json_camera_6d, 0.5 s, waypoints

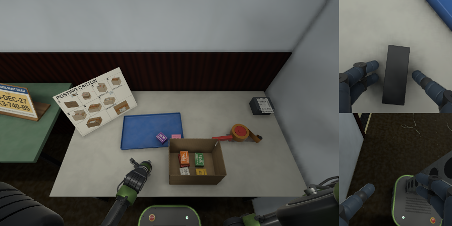R 285 599 611, -2 94 33, -97 6 -23, 67, tips 0 -43 145, 12 41 146, -12 41 147. L -161 325 910, -27 35 90, 64 -63 44, 54, tips 0 36 145, 12 -35 147, -12 -35 147. Base. Head 0 55. Camera 959, 0 -57 -82
{"right": {"position": [0.285, 0.599, 0.611], "rotation": [0.238, 0.324, -0.916, -0.971, 0.064, -0.229], "gripper": 0.067, "thumb": [0.000, -0.043, 0.145], "index": [0.012, 0.041, 0.146], "middle": [-0.012, 0.041, 0.147]}, "left": {"position": [-0.161, 0.325, 0.910], "rotation": [-0.718, -0.694, 0.054, 0.643, -0.631, 0.435], "gripper": 0.054, "thumb": [0.000, 0.036, 0.145], "index": [0.012, -0.035, 0.147], "middle": [-0.012, -0.035, 0.147]}, "base": [0.000, 0.000, 0.000], "head": [0.001, 0.960]}

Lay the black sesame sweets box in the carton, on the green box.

{"right": {"position": [0.285, 0.599, 0.611], "rotation": [0.238, 0.323, -0.916, -0.971, 0.064, -0.229], "gripper": 0.068, "thumb": [0.000, -0.043, 0.145], "index": [0.012, 0.042, 0.146], "middle": [-0.012, 0.042, 0.147]}, "left": {"position": [-0.162, 0.325, 0.909], "rotation": [-0.717, -0.695, 0.052, 0.644, -0.631, 0.433], "gripper": 0.044, "thumb": [0.000, 0.031, 0.145], "index": [0.012, -0.031, 0.147], "middle": [-0.012, -0.030, 0.147]}, "base": [0.000, 0.000, 0.000], "head": [0.003, 0.960]}
